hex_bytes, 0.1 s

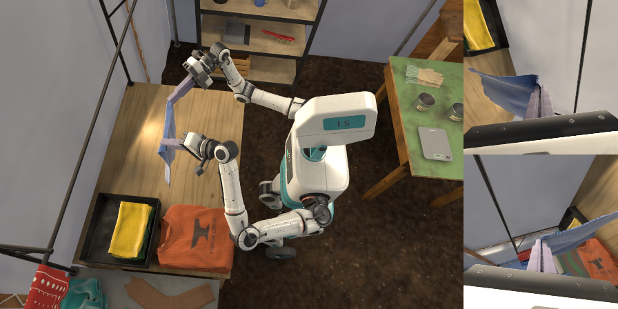R -175 973 727, -69 35 -64, 46 89 -2, 3. L -183 972 537, -83 44 35, -46 -89 2, 3. Base. Camera 2304, 5 89 45, 100 -6 0

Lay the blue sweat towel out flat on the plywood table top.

86881982B800800800FFF7F07EA87B800800800FFF800800800
